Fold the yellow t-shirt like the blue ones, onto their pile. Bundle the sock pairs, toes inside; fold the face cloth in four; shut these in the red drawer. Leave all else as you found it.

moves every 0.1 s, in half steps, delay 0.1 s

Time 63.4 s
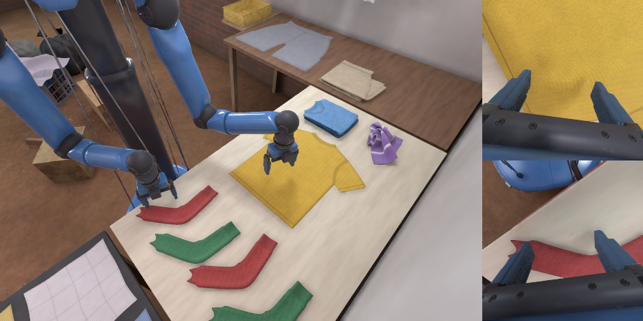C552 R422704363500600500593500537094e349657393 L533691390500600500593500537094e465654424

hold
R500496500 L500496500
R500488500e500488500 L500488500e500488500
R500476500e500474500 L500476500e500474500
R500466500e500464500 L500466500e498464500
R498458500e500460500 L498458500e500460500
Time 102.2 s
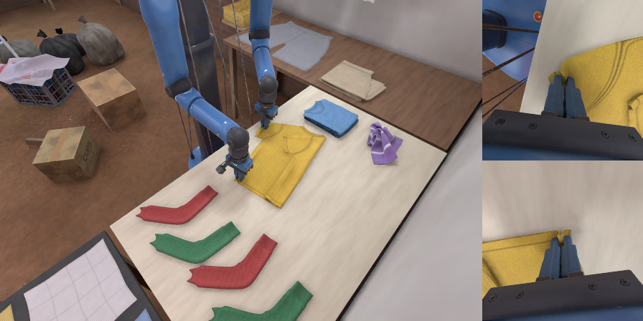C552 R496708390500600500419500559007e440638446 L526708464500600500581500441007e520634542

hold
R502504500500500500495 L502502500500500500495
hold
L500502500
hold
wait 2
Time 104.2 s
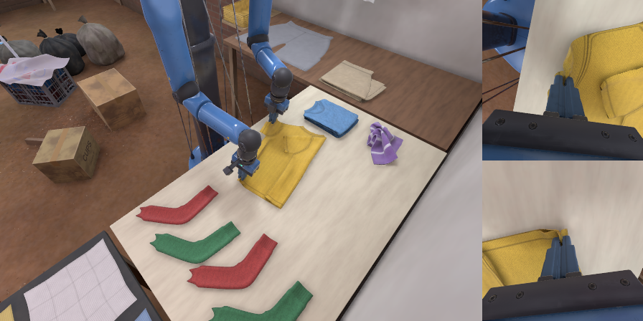C552 R499703388487599510420484558003e450637437 L535692457491599507580511442004e518637529

R511492492505500507500 L536482474505500505500
R511492492507500507500 L538482474503500506500
R511492492507500509500 L538486474503500506500
R511496492505500509500 L538492472505500503500
R511498492505500507500 L538496472505500503500
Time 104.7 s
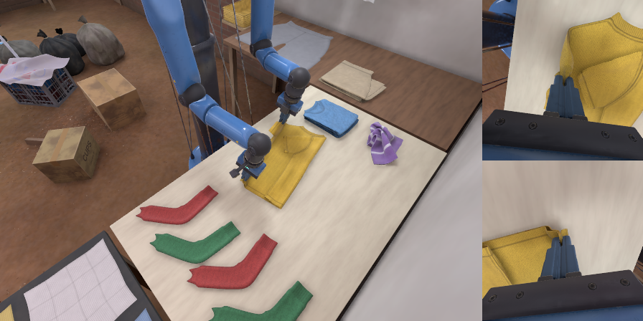C552 R501701386480597515422475557003e455636432 L544688451486598510580517442004e522638518

R511498492505500507500 L538498472505500505500
R511498492505500507500 L538500472503500506500
R511498492505500507500 L540504472503500506500
R511498492505500509500 L540506474505500505500
R511502492507498509500 L538512474505500505500
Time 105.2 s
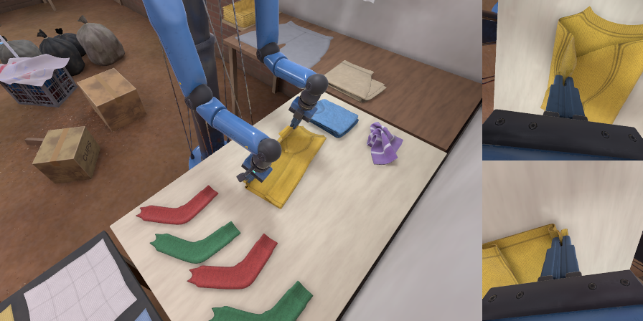C552 R504700384473594520424467556003e462634426 L555688442481597514579524443004e529637504

R511504492507500509500 L536518474503500506500
R511506492505500509500 L535522474503500506500
R509506493505500509500 L531526477505500505500
R507508495507500509500 L525532480505500505500
R505510495507500509500 L522536484505500505500
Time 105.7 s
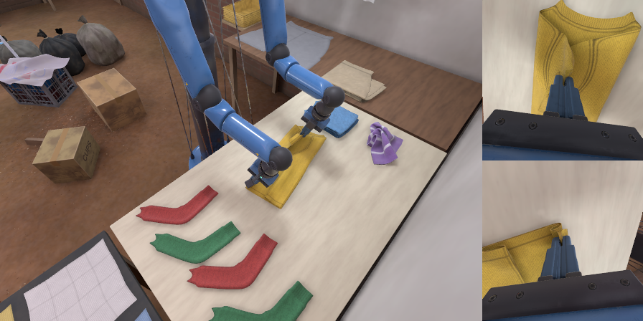C552 R507702382465590526427456553003e470630419 L565693435475595518577531444004e538633492

R504512497505500509500 L517536489503500506500
R504510497505500509500 L511532494503500506500
R502506500505500505500 L506524497503500504500
R500504500503500504500 L502514498
L498506500
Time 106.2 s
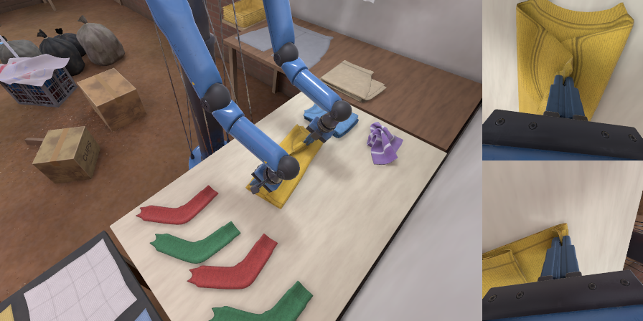C552 R509705381458585531431448550003e478625412 L569703432470593522575537446004e544629484

hold
hold
hold
R498498500497500496513 L500500500498500498512
R498496502495500493500 L498500500495500495500
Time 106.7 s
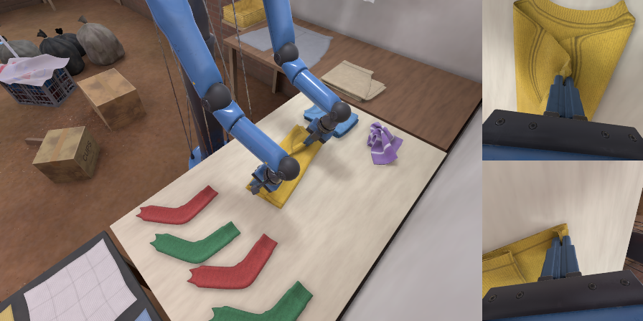C552 R508705381457585531432447550003e478625412 L569703432470593522575537446004e544629484

R496496503495500491500 L496500503494500489500
R494496503493500491500 L496498503492500487500
R496498503492500489500 L496500503490500485500
R500500500490500485500 L500502500490500485500
R507502495490500485500 L508504497490500485500
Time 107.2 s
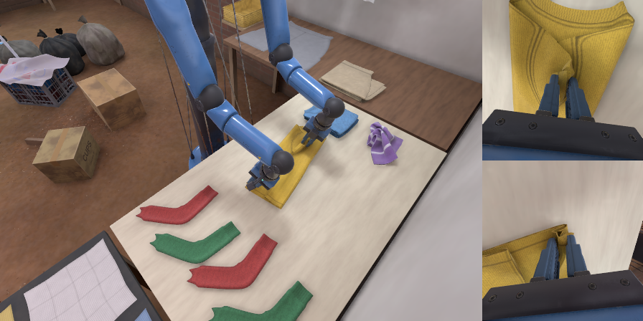C552 R508704381465590526427457553016e471630418 L568704433480597515579525444016e539632490

R515502490490500485500 L515504490490500485500
R520502485490500485500 L520504485490500485500
R524502484490500485500 L524502482490500485500
R528500482490500485500 L526500482492500489500
R529498479490500485500 L528500482493500491500
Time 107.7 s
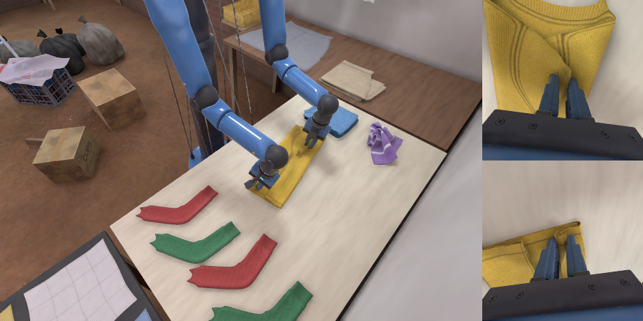C552 R512705378478596516422473557016e467632422 L573705430493600505581508442016e536634494

R527494480490500485500 L531498479495500493500
R526490482490500485500 L529496479495500493500
R524486482490500485500 L528492482
R522480484490500485504 L526488482498500498504
R518468487490500487500 L520476483
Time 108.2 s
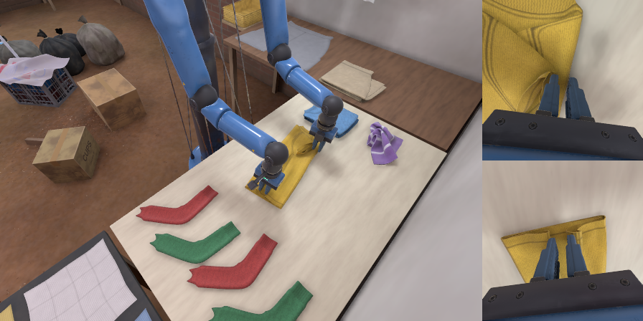C552 R520702372494600505419492559016e465633423 L582703424500600500581500442016e540632489

R513460490492500489514 L512462486500500500514
R507452495495500493500 L502446488
R506448497498500498514 L491440491500500500516
R502450500 L481440495
R500456500 L477446497
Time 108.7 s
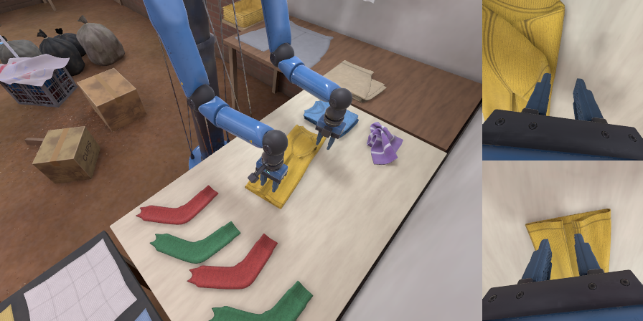C552 R523690370500600500419500559040e464633424 L582690420500600500581500442040e540631488

R500474500 L484468498
hold
hold
R500500500
hold
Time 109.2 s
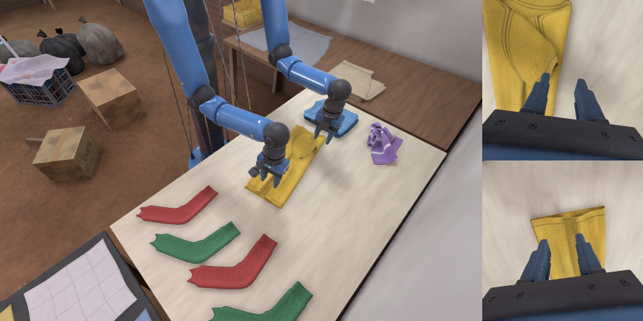C552 R523685370500600500419500559040e464633424 L579685420500600500581500442040e539631489

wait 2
R498500498 L498500498 B500501500
R495500495 L495500495 B500503500
R493500493 L493500493 B500505500
R491498493 L491500493 B500507500
R489498492 L489498492 B500508500
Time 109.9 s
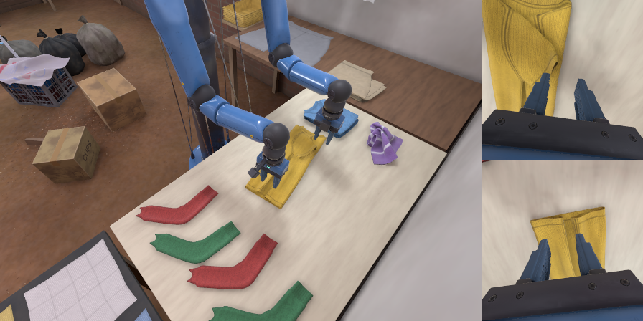C552 R523685370500600500419500559040e465633425 L579685420500600500581500442040e540631489

R488500488 L486498488 B500509500
R485500484 L484500486 B500510500
R483500482 L483500484 B500512500
R481498483 L481500483 B500513500
R481498483 L481500483 B500514499
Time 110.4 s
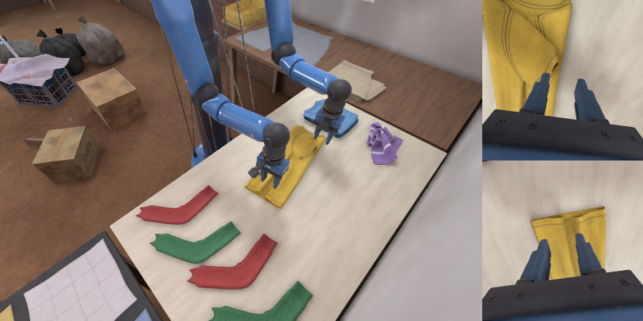C552 R523685370500600500419500559040e468633427 L579685420500600500581500442040e543631491

R479500483 L481500481 B500514499
R479500481 L479498479 B500515500
R479500479 L477498479 B500516500
R476498477 L477500479 B500516500
R477498479 L479500479 B500515500
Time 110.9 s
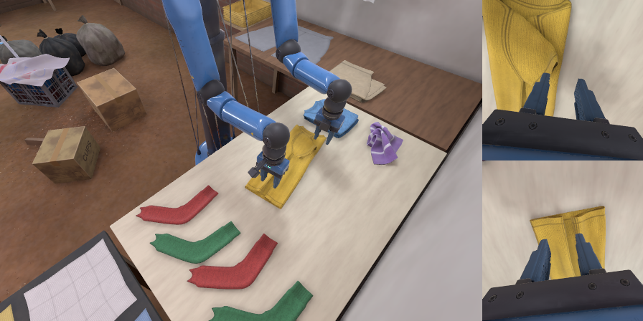C552 R523685370500600500419500559040e472633431 L579685420500600500581500441040e548630493

R477500479 L479500479 B500516500
R477500479 L476498477 B500516500
R479500479 L477498479 B500515500
R479500481 L479500481 B500515500
R479500481 L481500481 B500515500
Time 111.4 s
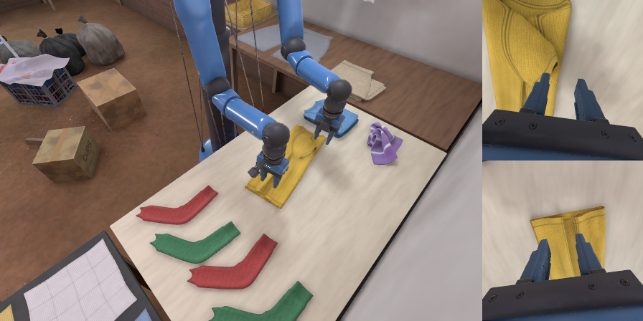C552 R523685370500600500419500559040e477633435 L579685420500600500581500441040e553628495

R481498481 L481498481 B500514499
R483498482 L481498483 B500512499
R483500484 L484500486 B500511500
R484500486 L484500486 B500510500
R486500488 L486498486 B500509500
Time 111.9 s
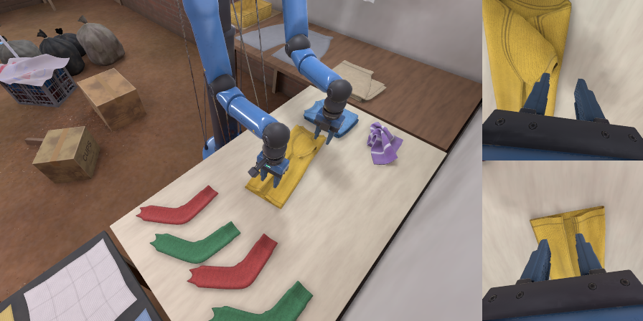C552 R523685370500600500419500559040e482633438 L580685420500600500581500441040e557627496

R490500489 L490498489 B500507500
R493498491 L493500493 B500506500
R493498495 L493500495 B500505500
R495500497 L493500497
B500501500
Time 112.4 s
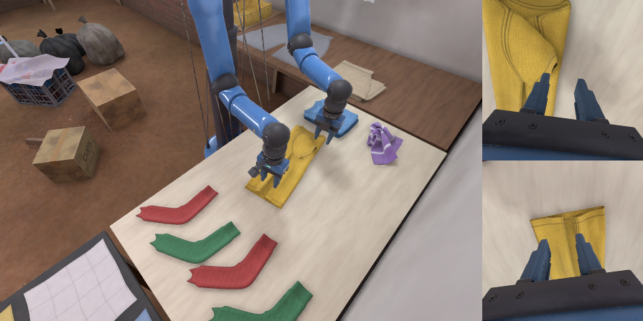C552 R523685370500600500419500559040e484632440 L580685420500600500581500441040e559626497

hold
hold
hold
hold
R500498502500500500503 L499498506500500500503
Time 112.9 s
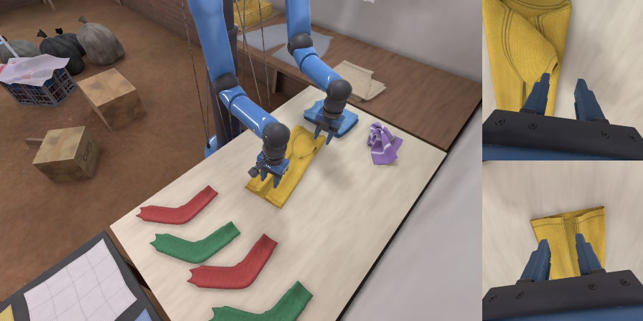C552 R523685370500600500419500559040e484632440 L579685420500600500581500441040e559626497

R499496504500500500513 L497496517500500500513
R499494506 L494496529
R499494508500500500527 L492494542500500500527
R498492510 L490492552
R498490510500500500530 L487492559500500500515
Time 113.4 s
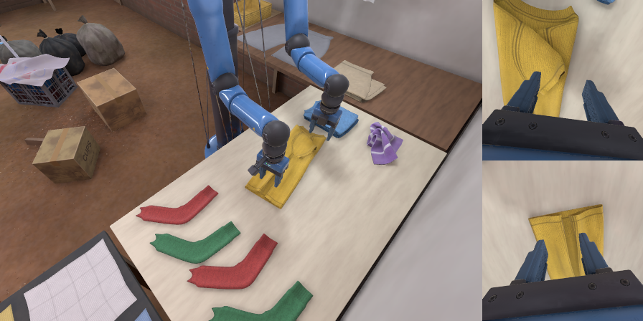C552 R523684372500600500419500559057e484633441 L578684427500600500581500441067e558629503

R498488512 L487492561
R498490512500500500512 L489490558500500500510
R498492510 L490492552
R497492509500500500503 L491494546502500500503
R499494504 L493496531
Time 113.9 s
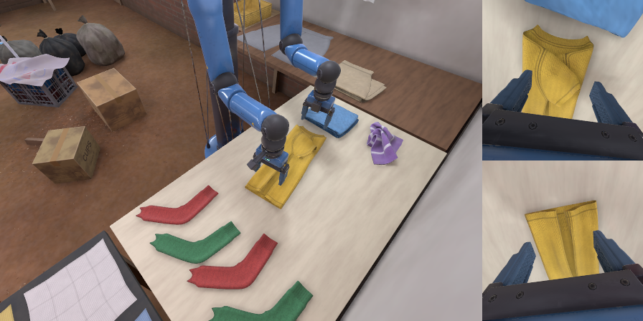C552 R522681375500600500419500559094e483633443 L575681443500600499581499441094e554635519

R500498502 L497498519
L499498508
L500498502
hold
hold
R500502502 L500504500
